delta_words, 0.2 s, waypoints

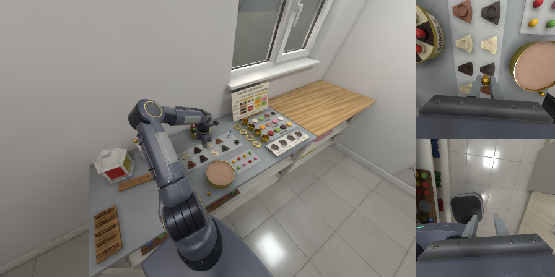R 450 482 -86, 0 100 0, 68 0 -73, 35. L -26 665 583, 0 100 1, 47 1 -88, 18. Base. Head 47 46. Camera 796, 0 72 69, 100 0 0

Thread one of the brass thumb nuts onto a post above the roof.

R right 1 away 1 tipaway 0 L right 1 away 1 close 3 B447512483 E499500
